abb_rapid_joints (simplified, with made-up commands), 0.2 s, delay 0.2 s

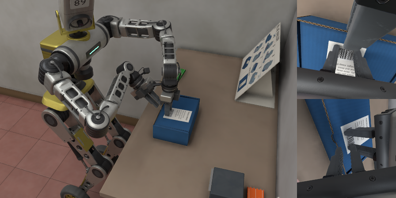R joints 69 22 -79 126 -151 102 172, 434 -22 116, 70 7 -71, 70 8 71, 16. L joints 97 6 -102 74 100 -82 -108, 482 -16 88, 0 0 -100, -10 99 0, 30. Torso joints 348. Base. Camera 833 -992 985, -32 71 -63, 91 41 -1
T_ROB_R: MoveAbsJ [68.6,22.5,-78.7,125.6,-151.0,101.9,172.4], v10, fine, tool0;
T_ROB_R: g_MoveTo 16.1;
T_ROB_L: MoveAbsJ [97.1,6.4,-101.5,73.5,100.0,-81.7,-108.4], v10, fine, tool0;
T_ROB_L: g_MoveTo 30.1;
Set_torso [347.7];
Set_base [0.0,0.0,0.0];

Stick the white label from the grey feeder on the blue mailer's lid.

T_ROB_R: MoveAbsJ [68.7,22.4,-78.6,126.1,-150.8,102.5,172.6], v10, fine, tool0;
T_ROB_L: MoveAbsJ [97.4,6.4,-101.0,72.9,100.2,-82.5,-108.9], v20, fine, tool0;
Set_base [0.0,0.1,0.0];
